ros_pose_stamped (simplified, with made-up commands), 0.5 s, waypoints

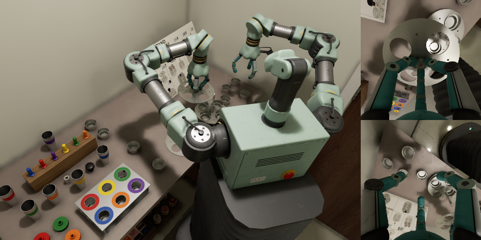R 537 -168 216, 0 0 -100, -66 76 0, 74, tips 0 -45 147, 39 23 146, -39 23 146. L 464 99 201, 0 0 -100, 10 -99 0, 17, tips 0 17 146, 14 -8 147, -14 -8 146. Base. Camera -440 409 969, 67 -18 -72, -22 -98 4
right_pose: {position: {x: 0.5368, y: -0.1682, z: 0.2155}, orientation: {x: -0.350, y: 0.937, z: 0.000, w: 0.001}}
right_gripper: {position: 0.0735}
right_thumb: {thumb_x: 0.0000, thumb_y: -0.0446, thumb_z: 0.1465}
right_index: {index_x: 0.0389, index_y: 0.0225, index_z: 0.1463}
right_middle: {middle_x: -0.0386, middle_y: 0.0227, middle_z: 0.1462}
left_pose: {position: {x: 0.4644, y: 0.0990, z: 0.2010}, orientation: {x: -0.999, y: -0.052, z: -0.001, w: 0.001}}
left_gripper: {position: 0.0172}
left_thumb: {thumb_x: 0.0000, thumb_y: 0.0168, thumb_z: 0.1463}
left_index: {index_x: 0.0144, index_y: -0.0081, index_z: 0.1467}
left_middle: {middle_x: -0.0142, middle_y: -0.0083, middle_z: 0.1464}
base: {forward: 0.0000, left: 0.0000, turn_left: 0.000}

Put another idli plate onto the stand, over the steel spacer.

right_pose: {position: {x: 0.5366, y: -0.1689, z: 0.2150}, orientation: {x: -0.350, y: 0.937, z: 0.000, w: 0.001}}
right_gripper: {position: 0.0740}
right_thumb: {thumb_x: 0.0000, thumb_y: -0.0445, thumb_z: 0.1464}
right_index: {index_x: 0.0392, index_y: 0.0226, index_z: 0.1463}
right_middle: {middle_x: -0.0395, middle_y: 0.0234, middle_z: 0.1462}
left_pose: {position: {x: 0.4386, y: 0.0321, z: 0.1934}, orientation: {x: -0.990, y: -0.141, z: 0.000, w: 0.001}}
left_gripper: {position: 0.0025}
left_thumb: {thumb_x: 0.0000, thumb_y: 0.0045, thumb_z: 0.1405}
left_index: {index_x: -0.0019, index_y: 0.0024, index_z: 0.1374}
left_middle: {middle_x: 0.0025, middle_y: 0.0009, middle_z: 0.1371}
